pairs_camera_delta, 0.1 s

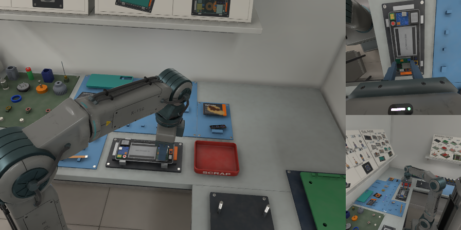R -28 99 819, -13 73 67, 7 -67 74, 37. Base. Camera 666, 3 -74 -67

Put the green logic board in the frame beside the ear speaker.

position x=+1 y=+3 z=+3 rotation rx=+0.0 ry=+0.0 rz=+0.0 grip=-4 | base forward=+0 left=+0 turn_left=+0.0
